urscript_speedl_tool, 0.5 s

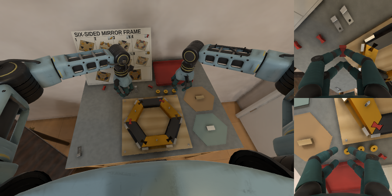R 183 505 390, 0 100 0, -100 0 6, 22, tips 19 -19 131, 19 19 131, -19 19 131, -19 -19 131. L -123 506 349, -7 99 -10, 88 1 -48, 3, tips 19 9 131, 19 -10 130, -19 -4 131, -19 7 131. Base. Head -5 58. Camera 586, 0 85 53, 100 0 0

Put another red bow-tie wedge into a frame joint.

speedl(in_tool([0.000, -0.002, 0.000, 0.00, 0.00, 0.00]), a=5) # right
rq_move(204) # right
set_thumb([0.000, 0.000, 0.000]) # right
set_index([0.000, 0.000, 0.000]) # right
set_middle([0.000, 0.000, 0.000]) # right
set_ring([0.000, 0.000, 0.000]) # right
speedl(in_tool([0.011, 0.128, 0.039, 0.08, -0.03, 0.63]), a=5) # left
rq_move(255) # left
set_thumb([0.000, 0.000, 0.000]) # left
set_index([0.000, 0.000, 0.000]) # left
set_middle([0.000, 0.000, 0.000]) # left
set_ring([0.000, 0.000, 0.000]) # left
set_base([0.000, 0.000, 0.000])
set_head([0.00, 0.00])
